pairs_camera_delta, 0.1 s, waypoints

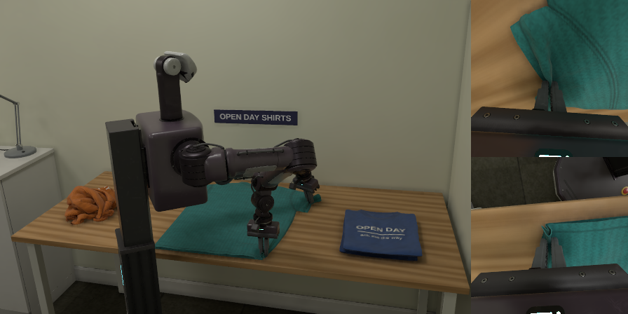R 105 350 1762, 5 94 34, -96 -5 27, 6. L 338 195 2159, 28 82 51, -67 -21 71, 4. Base. Camera 938, -5 -94 -33

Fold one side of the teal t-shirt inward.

R: position x=-3 y=+2 z=+1 rotation rx=+0.0 ry=-0.1 rz=-0.1 grip=+1 | L: position x=-2 y=+1 z=+2 rotation rx=-0.1 ry=-0.2 rz=+0.6 grip=-3 | base forward=+0 left=+0 turn_left=+0.0
